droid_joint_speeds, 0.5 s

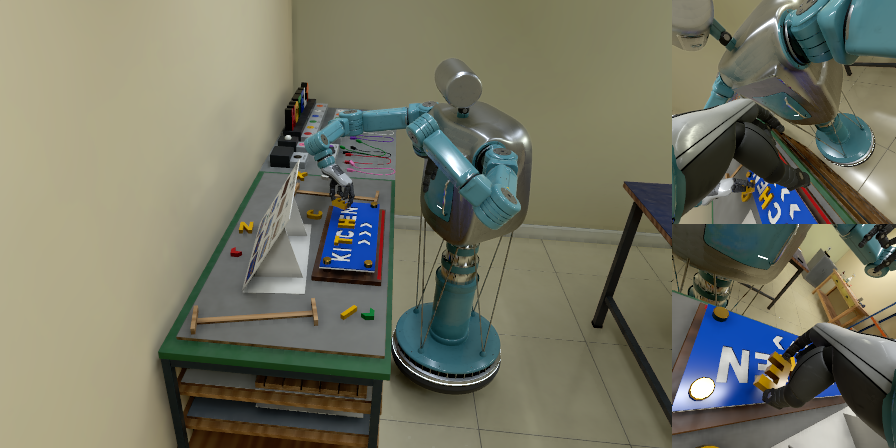R joints 90 27 -81 80 116 -82 -74, 480 -73 939, 0 0 -100, -56 83 0, 35, tips 14 11 124, 15 79 125, 6 45 63. L joints 98 60 -54 117 142 -103 -55, 304 228 1135, 0 0 -100, 64 77 0, 51, tips 15 -2 125, 15 -92 125, 6 -44 74. Torso joints 267. Base. Camera 1015 1512 1820, -27 -82 -50, -95 30 2

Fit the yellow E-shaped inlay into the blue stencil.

[-0.02, -0.28, -0.01, -0.22, 0.00, -0.36, -0.53, 0.79, 0.000, 0.000, 0.000, 0.000, 0.000, 0.000, 0.000, 0.000, 0.000, 0.00, 0.00, 0.00, 0.00, 0.00, 0.00, 0.00, 0.47, 0.000, 0.000, 0.000, 0.000, 0.000, 0.000, 0.000, 0.000, 0.000, 0.000, 0.000, 0.000, 0.000]
